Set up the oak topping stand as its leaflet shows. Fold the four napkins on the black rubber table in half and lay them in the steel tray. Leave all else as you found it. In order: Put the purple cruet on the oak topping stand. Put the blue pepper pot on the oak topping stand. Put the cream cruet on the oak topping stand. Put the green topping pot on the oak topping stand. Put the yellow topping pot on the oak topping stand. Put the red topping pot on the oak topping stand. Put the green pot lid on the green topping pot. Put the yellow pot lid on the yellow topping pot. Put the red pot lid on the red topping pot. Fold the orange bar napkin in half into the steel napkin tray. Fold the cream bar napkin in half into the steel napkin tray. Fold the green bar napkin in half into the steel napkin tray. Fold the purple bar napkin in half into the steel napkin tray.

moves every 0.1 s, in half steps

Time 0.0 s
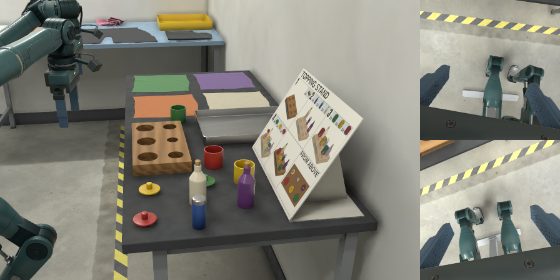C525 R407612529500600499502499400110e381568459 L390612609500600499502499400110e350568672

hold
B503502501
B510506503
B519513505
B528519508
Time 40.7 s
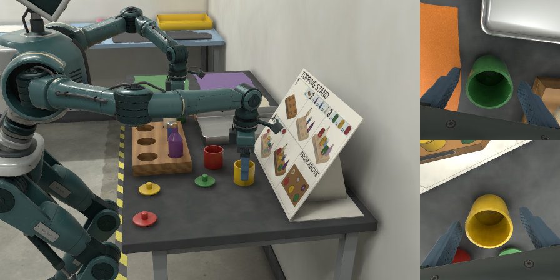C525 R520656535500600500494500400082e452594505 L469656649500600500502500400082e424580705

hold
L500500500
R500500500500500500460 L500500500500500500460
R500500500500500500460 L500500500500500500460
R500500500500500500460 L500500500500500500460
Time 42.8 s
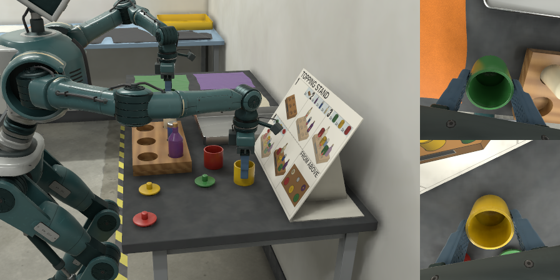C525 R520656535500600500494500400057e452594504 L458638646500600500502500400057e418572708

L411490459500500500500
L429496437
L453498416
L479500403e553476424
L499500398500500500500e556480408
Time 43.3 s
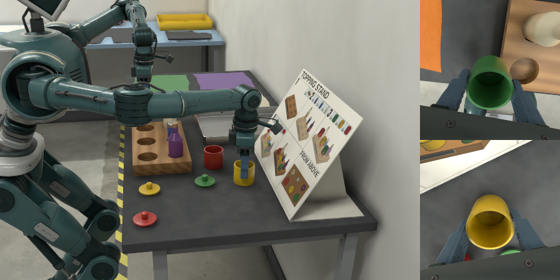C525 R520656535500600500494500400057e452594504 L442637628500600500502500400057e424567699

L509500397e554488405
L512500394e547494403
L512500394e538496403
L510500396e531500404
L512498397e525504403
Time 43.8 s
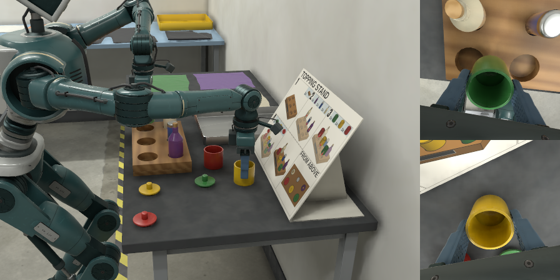C525 R520656535500600500494500400057e452595504 L445637600500600501502501400057e436565672

L512498397e520508403
L512500397e513510401
L513502399e506514403
L519504399e500520402
L521508402e496526404
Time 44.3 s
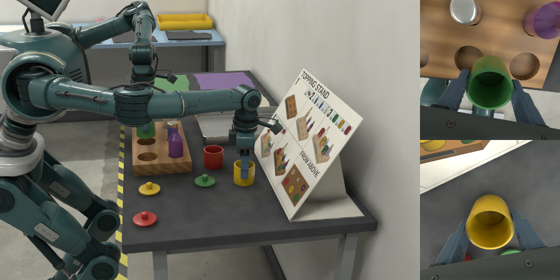C525 R520656535500600500494500400057e452595504 L449637572500600501502501400057e439568645

L518518416e492528418
L515526437e492528435
L512530462e496526460
L508528485e501518483
L503518497e502508496
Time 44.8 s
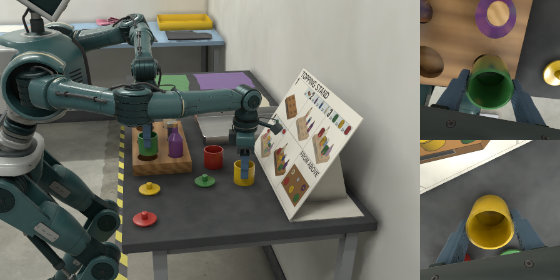C525 R520656535500600500494500400057e452594504 L452644558500600501502501400057e437575630

Le500502500
L500500500
hold
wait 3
L499502501
L496506504
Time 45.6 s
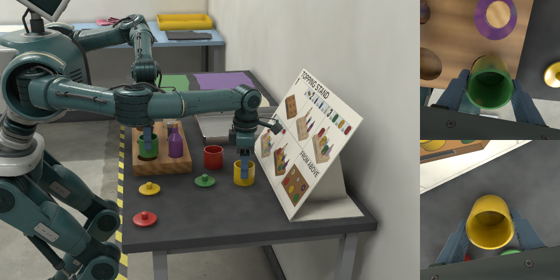C525 R520656535500600500494500400057e452595504 L452645558501600500502500400057e437575630

L496508504
L497510503
L497510500
L499512501
L500512500
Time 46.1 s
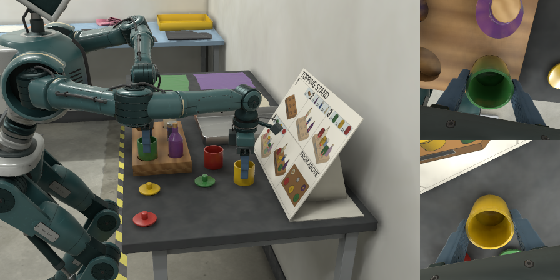C525 R520656535500600500494500400057e452595504 L451648558501600500502500400057e438577630

L500510500
L500510500
L500512500
L500512500
L500510500
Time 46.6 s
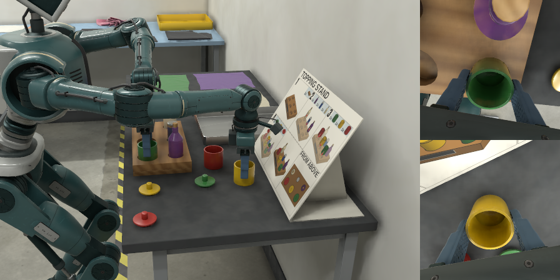C525 R520656535500600500494500400057e452595504 L451651558501600500502500400057e438578630

L500510500
L501510499
L501510499
L500500500
hold
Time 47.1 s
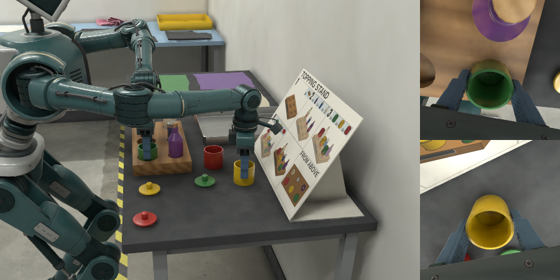C525 R520656535500600500494500400057e452595504 L451652558500600500502500400057e439579630

hold
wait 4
L500502500500500500523
hold
hold
hold
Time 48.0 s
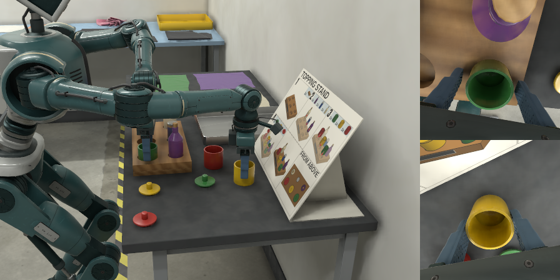C525 R520656535500600500494500400057e452595504 L451653558500600500502500400079e439579630

hold
hold
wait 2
L500478500
L500452500
L501428501
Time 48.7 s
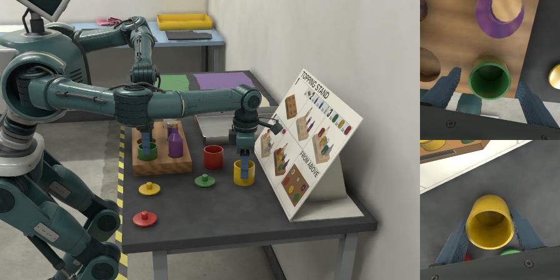C525 R520656535500600500494500400057e452595504 L451646558501600500502500400080e438577630

L500418508
L496418531e494452535
L490428558e499450561
L488450582e502460585
R500496500 L487470596e503472598
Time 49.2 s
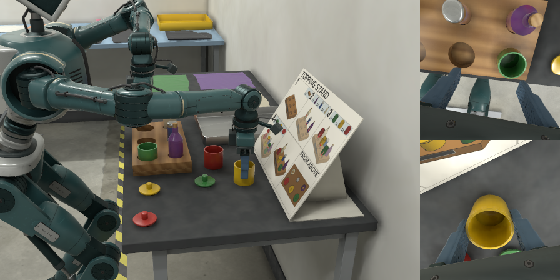C525 R520656535500600500494500400057e452595504 L449628572501600500502500400080e437566643

R500478500 L487480604501500499500e497476603
R500456500 L487480604502498496500e488476603
R499434501 L484482604502498496500e481480601
R499418501 L486482603502498496500e474484602
R500406500 L487482604502496496500e469490602
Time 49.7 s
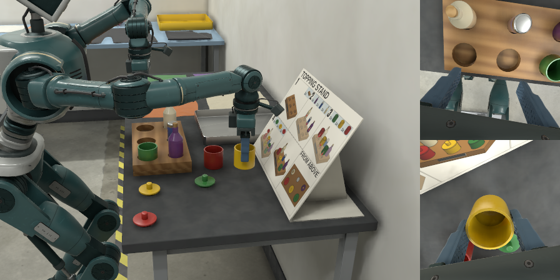C525 R520641535500600500493500400057e451589504 L445623600505600500504500400080e434560671

R499402501 L485482606502496496530e462494603
R491400505500498500500 L487482607502498496500e455498601
R478406515500496500500 L487482607502498496500e446504598
R455430531499494501500 L485482606502498496500e439508596
R433458545499494501500 L485482606502498496500
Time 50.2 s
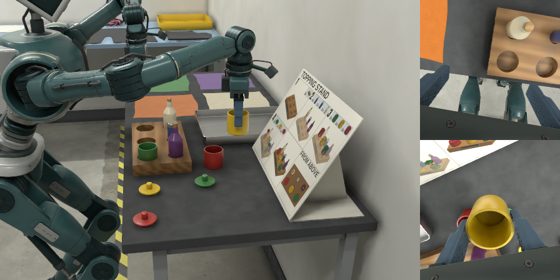C525 R513618540500600500497500400057e449579504 L441618628509600501506500400110e420560698

R421482553500494500500 L488482606502498496500
R415496556500494500500 L491484606502496496500
R414500557500494503500 L494484606502496496500
R415502559500494503500 L498484608502498496500e415534567
R415502559501494501500 L499484609502498496500
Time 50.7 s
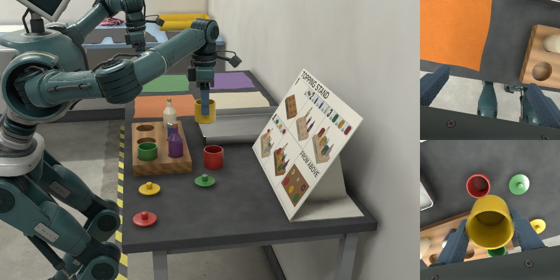C525 R491617555501600499502499400057e445578498 L440613656514599501508500400110e399568720

R415502559501494501500 L500486606502498496500
R414500557501494501500 L501486608502496496500
R415502559500492503500e502486509 L501484608502496496500
R415502559500492503500e506482516 L501484608502498496500
R415502559500494500500e509484522 L501484608500498494500
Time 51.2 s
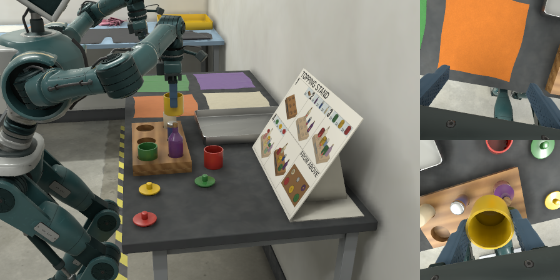C525 R469617571500600499509499400057e445575500 L440609684519598502511500401110e379580730

R417502557500494500500e512484527 L500486606500496494500
R415504556501494501500 L498486608502496496500
R423524552500494503500 L501484608502498496500
R436548545500494503500 L501486605502498496500
R459574529 L500488592502498496500
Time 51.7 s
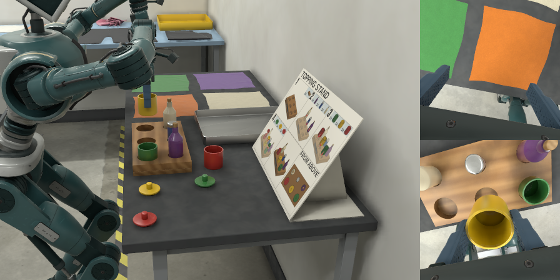C525 R449624584500600499514499401057e450573509 L440605712523597503513499401110e367589732

R480588513 L501488578502498496500
R494586503e511534503 L502490555
R500572500 L501494537501498499500
R500552500 L500498521
R500536500
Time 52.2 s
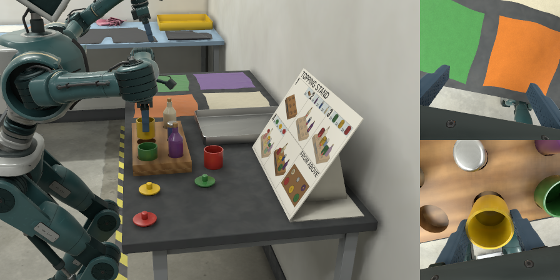C525 R448643585500600500514500401057e453582510 L440603724525597503514500401110e364590732

R500518500
hold
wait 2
R500500500
R501502501
R501506501
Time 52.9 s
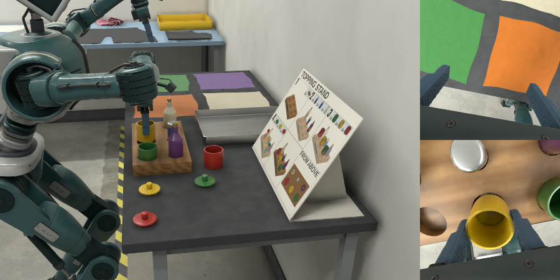C525 R448645585500600500514500401057e453583511 L440603724525597504514500401110e364590732

R500510503
R499512501
R500510500
R500510500
R500512500
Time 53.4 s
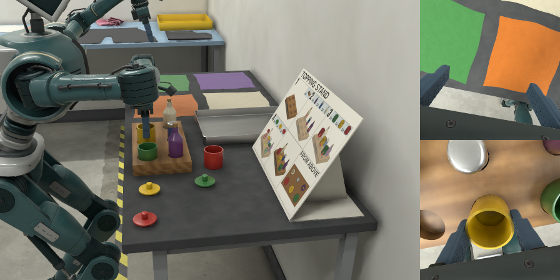C525 R448648585500600500514500401057e454585511 L440603724525597504514500401110e364590732

R500512500
R500510500
R500510500
R500510500
R500512500
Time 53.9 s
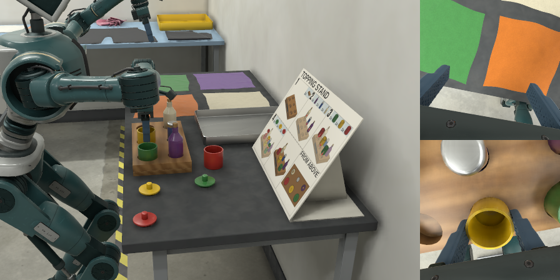C525 R448651585500600500514500401057e454586511 L440603724525597504514500401110e364590732

R500512500
R500510500
R500500500
hold
hold
hold
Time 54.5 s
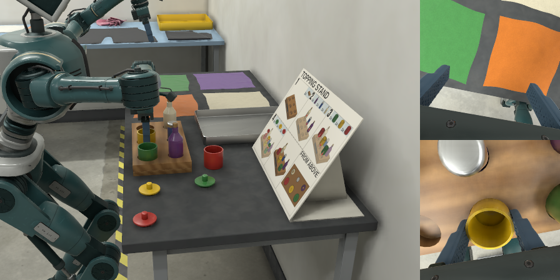C525 R448652585500600500514500401057e454587511 L440603724525597504514500401110e364590732

hold
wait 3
R500502500500500500525
hold
hold
hold
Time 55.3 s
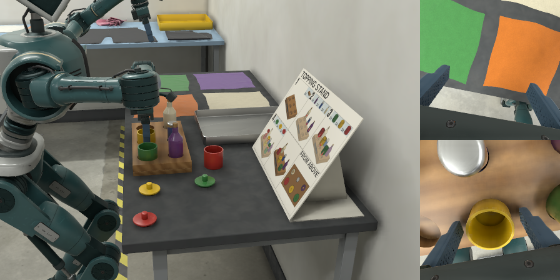C525 R448653585500600500514500401082e454587511 L440603724525597504514500401110e364590732

hold
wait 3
R500478500
R500454500
R500434500
R500422500
